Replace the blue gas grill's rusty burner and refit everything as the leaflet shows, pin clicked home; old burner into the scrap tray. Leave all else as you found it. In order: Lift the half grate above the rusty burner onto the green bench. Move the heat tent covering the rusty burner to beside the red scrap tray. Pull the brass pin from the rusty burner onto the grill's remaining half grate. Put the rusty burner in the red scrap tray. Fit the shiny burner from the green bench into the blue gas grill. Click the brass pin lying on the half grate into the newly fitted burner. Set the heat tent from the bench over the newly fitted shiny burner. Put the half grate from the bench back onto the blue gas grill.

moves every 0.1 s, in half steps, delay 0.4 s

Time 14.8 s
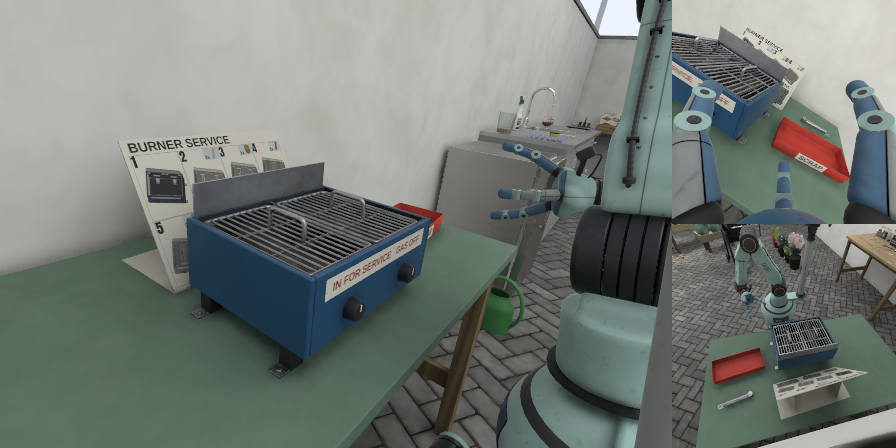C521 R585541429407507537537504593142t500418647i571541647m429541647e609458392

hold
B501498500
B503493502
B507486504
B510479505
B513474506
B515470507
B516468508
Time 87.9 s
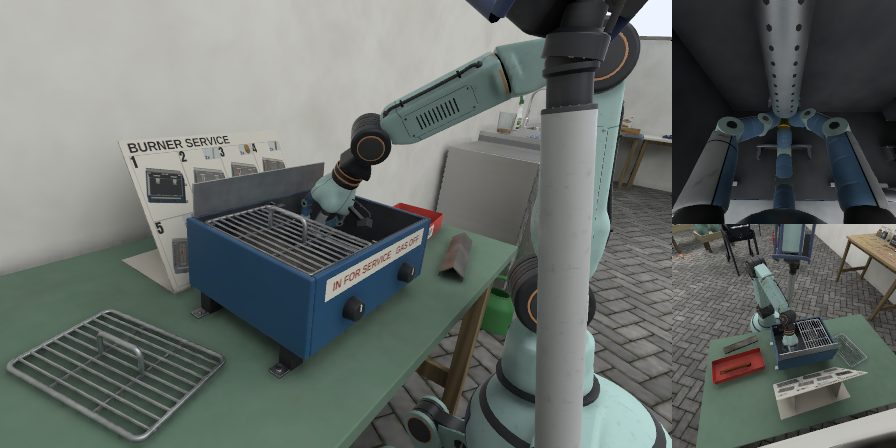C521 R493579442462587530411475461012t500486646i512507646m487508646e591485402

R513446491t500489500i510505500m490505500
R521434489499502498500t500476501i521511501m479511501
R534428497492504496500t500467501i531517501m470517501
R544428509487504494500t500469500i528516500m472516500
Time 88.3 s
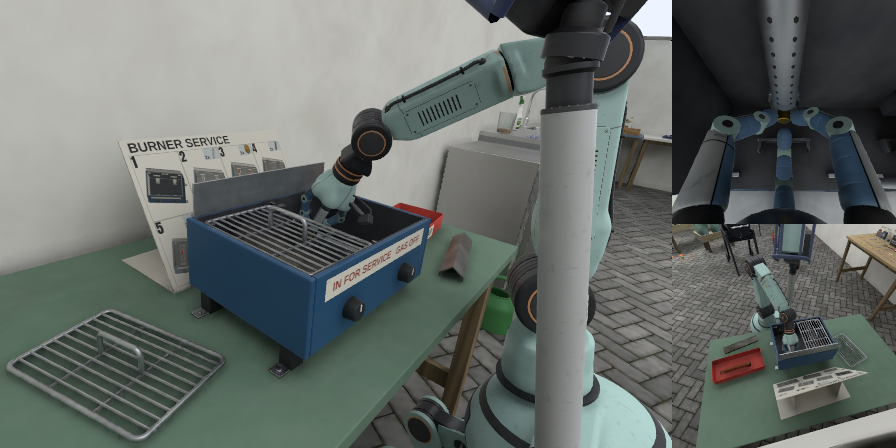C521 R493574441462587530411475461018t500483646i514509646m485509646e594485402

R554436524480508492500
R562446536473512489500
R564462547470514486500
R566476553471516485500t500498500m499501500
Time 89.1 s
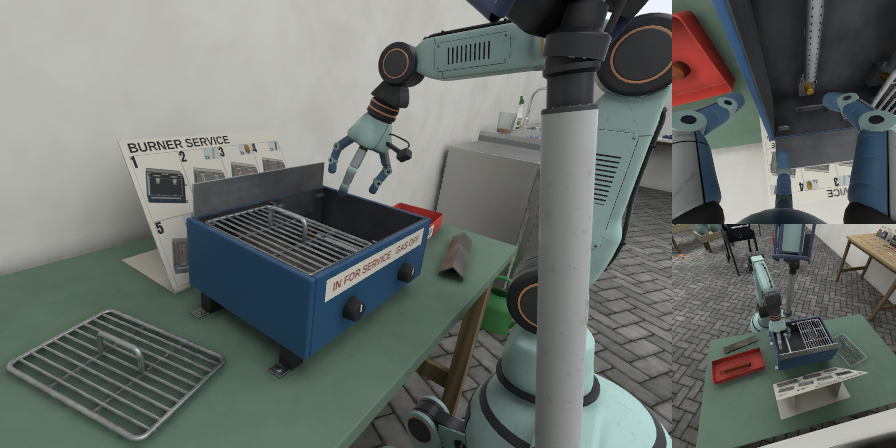C521 R514550449474596510405476478099t500442647i549528646m450529646e600484391

R573536545485522484500
R575542542487522484500
R574548536490522485500
R572550529493520486500
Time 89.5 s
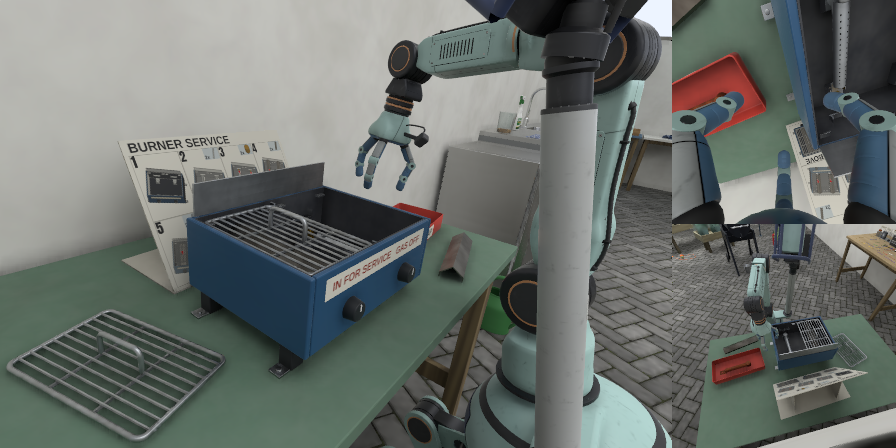C521 R530552460485599495401485495099t500442647i550528646m450529646e589485393

R573550524497520488500
R576552522501520490500
R576552517503518491500
R575552513506518491500
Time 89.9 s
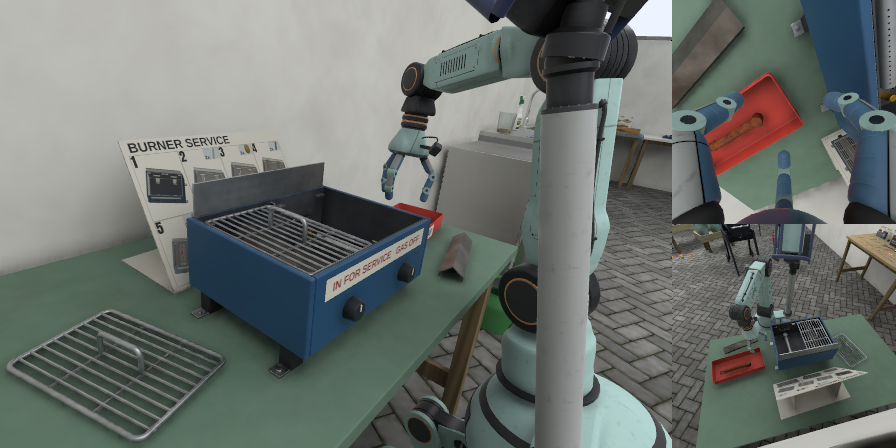C521 R543561467493599489401494510099t500442647i550528646m450529646e585485396

R576550510507518493500
R575548506508518495500
R576548503509516496500
R572546501509514496500
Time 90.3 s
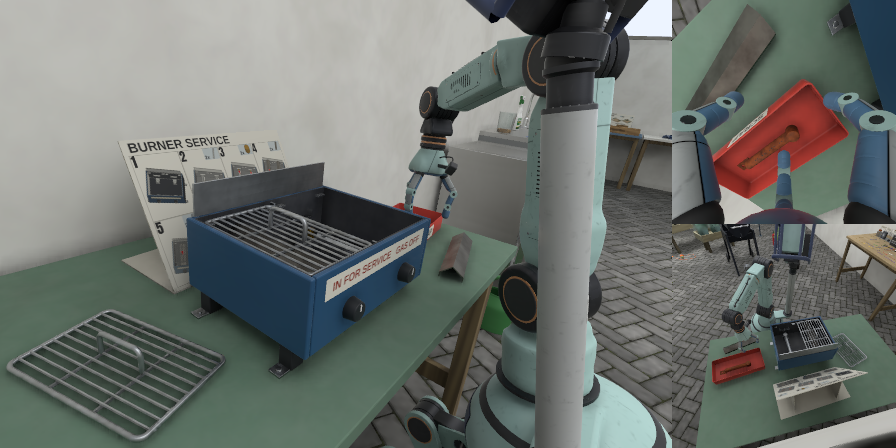C521 R562574472498599490404500526100t500442647i550529646m450529646e582486397

R559542499508512497500
R542534499506508498500
R522518500504504499500
hold
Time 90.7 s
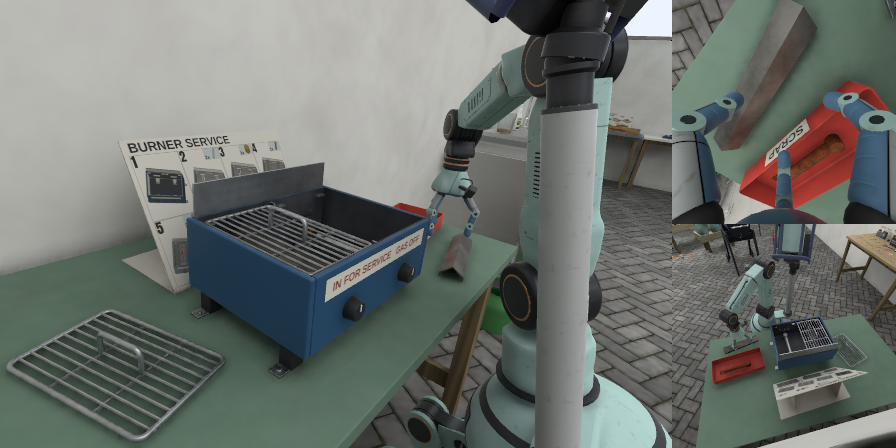C521 R576583473499600495407501537100t500442647i550529646m450529646e581486397

hold
hold
hold
R500516500
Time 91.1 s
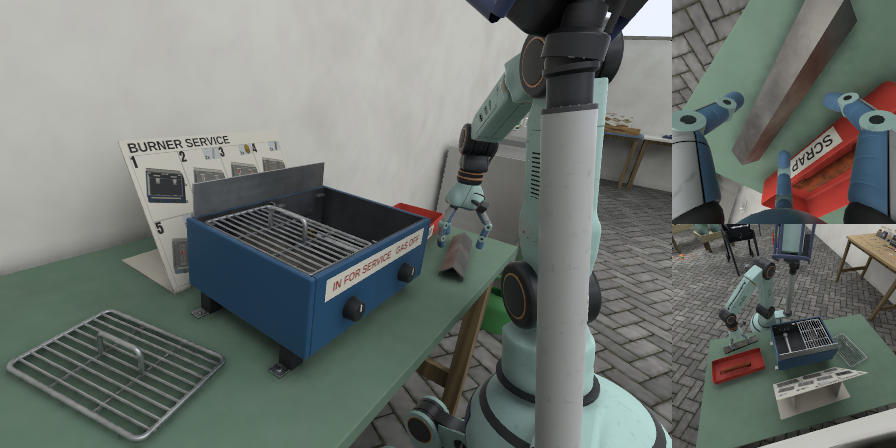C521 R584589473499600499409499542100t500442647i550529646m450529646e580486397

R500532500502500499500t500502500i498499500m501499500
R501536502t500506500i493496500m506496500
R500534500t500501500i499499500m501499500
R500528500t500505500i494496500m506496500
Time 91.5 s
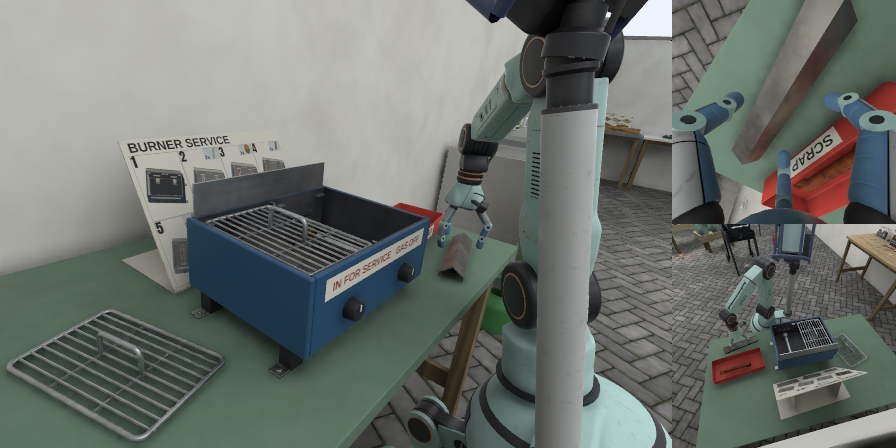C521 R584589473499600499409499542100t500442647i550529646m450529646e580486397

R500522500t500499500i502501500m499501500
hold
R500504500
R500500500
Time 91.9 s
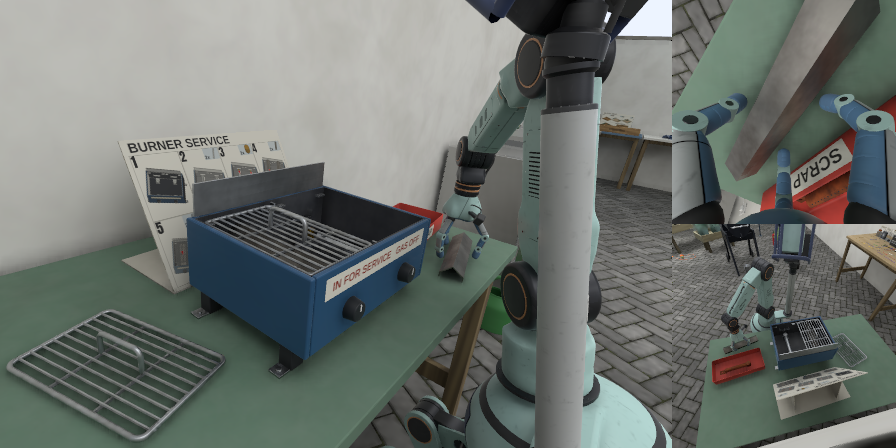C521 R584597473500600500409500542092t500445647i546526646m453527646e580487402

Rt500505500i495498500m504497500
hold
Rm505497500
Rt500505500i495497500m505498500
Rm505498500
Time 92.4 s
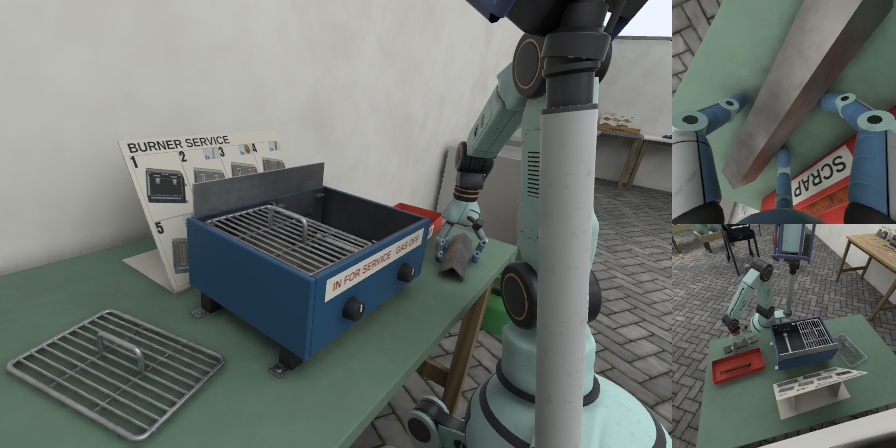C521 R584599473500600500409500542094t500445647i547527646m452528646e580487403

Rt500505500i496497500m504498500
Rt500500499i496497500m504497500
Rt500499500i496497500m504497500
Ri501500500m504497500
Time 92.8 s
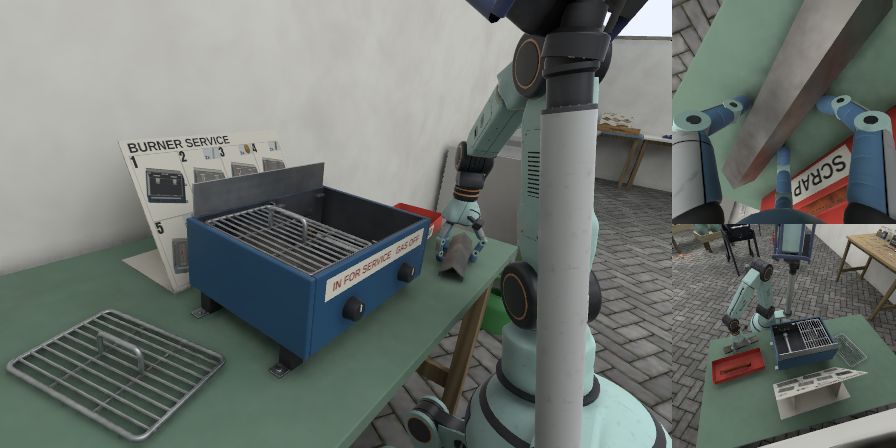C521 R584599473500600500409500542082t500450647i542525646m457525646e580487402

Rm504497500
Ri502501500m504497500
Rm501499500
Rt500507499i491495499m507495498
Rt500514498i483490497m515491496
Rt500519497i478487494m521487493
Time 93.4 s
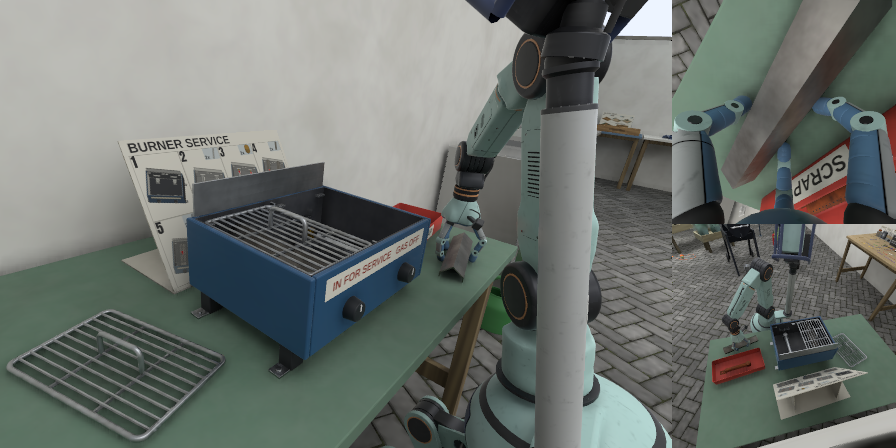C521 R584599473500600500409500542074t500451647i539523646m465521647e580487402

Rt500518496i485489495m516487494
Rt500523495i489487496m512485495
Rt500522495i494487497m507485496
Rt500521496i495486497m506484497
Ri496485497m505483496
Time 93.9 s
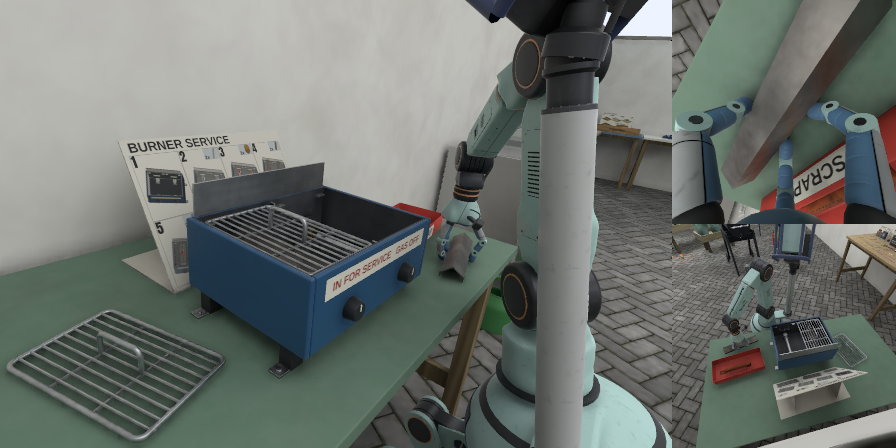C521 R584599473500600500409500542060t500453646i528520645m474520645e580487402

hold
R500488500i489489495m512488494
R500464500
R489444502499496498500
R468428506499490498500i492490496m508487495
R449428510496482498500i494489497
